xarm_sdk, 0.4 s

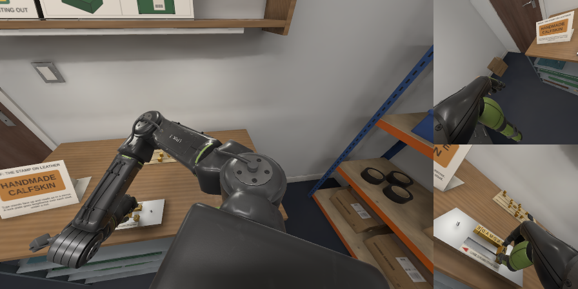R 421 -169 74, 8 -16 -98, 46 -87 18, 6, tips 15 31 124, 16 59 126, 7 45 63, -10 42 57, -22 41 52. L 351 355 383, 0 0 -100, -100 0 0, 96, tips 15 12 123, 21 -106 124, 4 -106 125, -13 -107 122, -28 -104 102. Base. Head -70 42. Camera 51 -75 597, 25 -70 -67, -94 -34 0
right.set_servo_cartesian([421.1, -168.6, 73.7, 169.9, 0.2, 28.1])
right.set_gripper_position(51)
right.move_thumb(14.9, 31.2, 124.2)
right.move_index(15.7, 59.1, 125.7)
right.move_middle(6.7, 44.8, 63.1)
right.move_ring(-10.3, 41.5, 56.8)
right.move_little(-21.6, 41.2, 51.5)
left.set_servo_cartesian([351.1, 354.6, 383.2, 179.8, -0.2, -90.0])
left.set_gripper_position(850)
left.move_thumb(15.1, 12.0, 123.1)
left.move_index(21.1, -105.7, 124.2)
left.move_middle(4.0, -106.2, 125.3)
left.move_ring(-12.5, -106.9, 121.5)
left.move_little(-28.1, -104.4, 102.2)
base.move(0.0, 0.0, 0.0)
head.move(-70.0, 42.3)

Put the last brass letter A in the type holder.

right.set_servo_cartesian([420.1, -164.3, 55.8, 169.9, 0.3, 27.1])
right.set_gripper_position(0)
right.move_thumb(16.7, 42.3, 120.9)
right.move_index(17.5, 47.5, 122.0)
right.move_middle(6.7, 44.9, 63.0)
right.move_ring(-10.3, 42.4, 55.8)
right.move_little(-21.6, 42.1, 50.6)
left.set_servo_cartesian([350.3, 352.3, 384.0, 179.9, -0.1, -90.0])
base.move(-0.2, 0.0, 0.0)
